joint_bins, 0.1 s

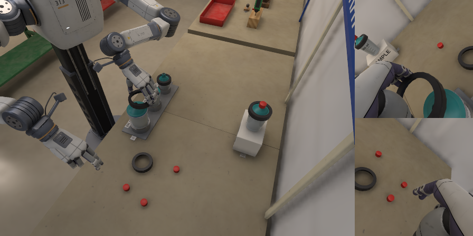R joints 60 69 -63 100 71 -55 15, 580 -351 1093, 0 0 -100, 96 29 0, 96, tips 15 -10 124, 24 104 125, 6 105 126, -9 40 66, -21 39 59. L joints 70 12 -79 104 34 -102 88, 520 -42 1095, 0 0 -100, -99 -12 0, 93, tips 14 6 125, 20 -104 124, 4 -102 126, -12 -100 122, -28 -104 103. Torso joints 849. Base. Camera 1038 -412 1731, -41 47 -78, 76 65 -1

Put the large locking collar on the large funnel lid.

128 128 128 128 128 128 128 255 128 128 128 128 128 128 128 128 128 128 128 128 128 128 128 125 125 124 124 125 129 132 210 128 128 128 128 128 128 128 128 128 128 128 128 128 128 128 128 128 128 128
